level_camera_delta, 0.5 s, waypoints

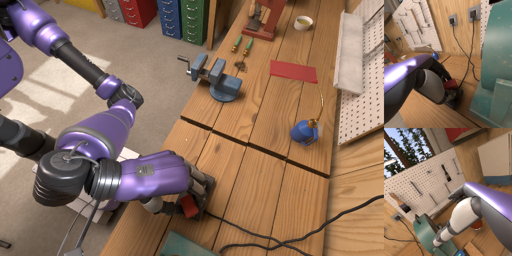R -230 269 -223, 87 47 14, 20 -6 -98, 168, tips 26 -19 216, 37 182 218, 7 183 219, -22 184 213, -49 181 180. L -17 574 35, 34 90 -26, -88 21 -43, 35, tips 26 -51 217, 37 -113 219, 7 -111 219, -22 -106 213, -49 -110 191. Camera 681, -1 89 46, 100 1 0

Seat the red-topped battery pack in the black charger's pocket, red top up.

R500500500 L501447504500518500486t503474493i499515496m500507497r500500500l500500500
